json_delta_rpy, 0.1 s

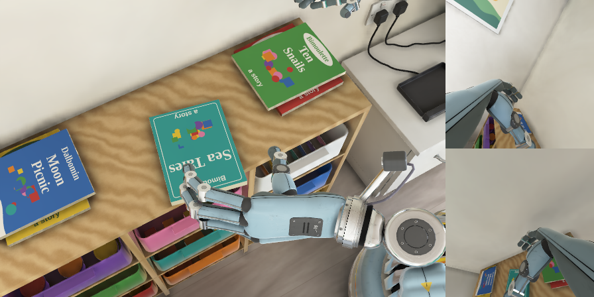R 552 -189 1083, 56 80 -20, 69 -59 -42, 108, tips 16 23 126, 25 155 127, 7 155 127, -11 156 122, -28 156 103. L 611 179 1111, 57 -73 -38, -81 -57 -12, 108, tips 16 -26 127, 25 -152 128, 6 -152 127, -11 -153 122, -28 -154 105. Camera 537 438 1685, 15 -43 -89, -96 -28 -2

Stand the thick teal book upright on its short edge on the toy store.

{"left": {"position": {"x": 5.9, "y": -15.0, "z": -13.0}, "rotation": {"roll": 1.0, "pitch": 0.9, "yaw": -3.8}}}
